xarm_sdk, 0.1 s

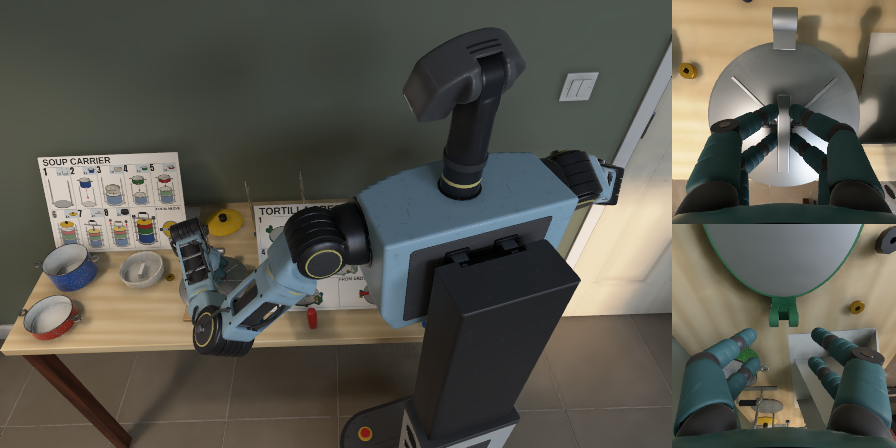R 389 -168 121, 7 20 -98, -93 36 0, 56, tips 19 -36 130, 19 36 131, -19 36 131, -19 -36 131. L 435 465 88, 20 -6 -98, -27 -96 0, 7, tips 19 11 130, 19 -12 131, -19 -12 130, -19 11 130. Base. Camera -436 334 1080, 68 -18 -71, -29 -96 -4
right.set_servo_cartesian([389.1, -167.9, 121.3, 180.0, 12.1, -110.9])
right.set_gripper_position(426)
right.move_thumb(18.7, -35.9, 130.5)
right.move_index(18.6, 36.3, 130.9)
right.move_middle(-18.6, 36.0, 131.0)
right.move_ring(-18.6, -36.0, 131.0)
left.set_servo_cartesian([434.6, 464.9, 87.6, 179.9, -12.2, -15.6])
left.set_gripper_position(53)
left.move_thumb(18.6, 11.3, 130.2)
left.move_index(18.6, -11.8, 130.7)
left.move_middle(-18.6, -12.0, 130.2)
left.move_ring(-18.6, 11.4, 130.1)
base.move(0.0, 0.0, 0.0)

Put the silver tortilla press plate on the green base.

right.set_servo_cartesian([388.7, -168.3, 121.3, 180.0, 12.2, -110.9])
right.set_gripper_position(423)
right.move_thumb(18.7, -35.7, 130.5)
right.move_index(18.6, 36.0, 130.9)
right.move_middle(-18.6, 36.1, 130.9)
right.move_ring(-18.6, -36.1, 130.9)
left.set_servo_cartesian([434.3, 464.4, 90.8, 179.9, -12.2, -15.5])
left.set_gripper_position(0)
left.move_thumb(18.6, -16.2, 114.3)
left.move_index(18.6, 28.0, 101.7)
left.move_middle(-18.6, 25.1, 102.8)
left.move_ring(-18.6, -25.6, 102.7)
base.move(-0.1, 0.0, 0.0)
